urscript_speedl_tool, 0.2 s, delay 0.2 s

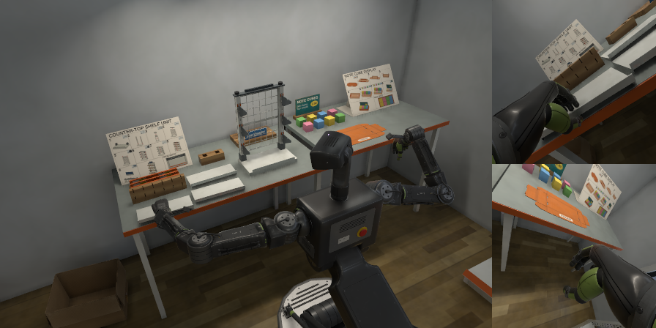R 713 930 1472, 1 100 8, 11 -8 99, 42, tips 15 18 124, 24 75 125, 6 75 125, -10 40 66, -21 39 59. L -463 1030 1232, -17 89 43, 31 46 -83, 17, tips 15 -31 124, 21 -63 125, 4 -63 125, -12 -63 122, -28 -66 109. Base. Camera 1798, -4 53 85, 100 7 0

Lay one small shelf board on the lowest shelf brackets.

speedl(in_tool([0.000, 0.000, 0.000, 0.00, 0.00, 0.00]), a=5) # right
rq_move(143) # right
set_thumb([0.000, 0.000, 0.000]) # right
set_index([0.000, 0.000, 0.000]) # right
set_middle([0.000, 0.000, 0.000]) # right
set_ring([0.000, 0.000, 0.000]) # right
set_little([0.000, 0.000, 0.000]) # right
speedl(in_tool([0.000, 0.000, 0.000, 0.00, 0.00, 0.00]), a=5) # left
rq_move(241) # left
set_thumb([0.000, -0.006, 0.000]) # left
set_index([0.000, 0.012, 0.000]) # left
set_middle([0.000, 0.012, 0.000]) # left
set_ring([0.000, 0.012, 0.000]) # left
set_little([0.000, 0.013, 0.000]) # left
set_base([0.000, 0.000, 0.00])
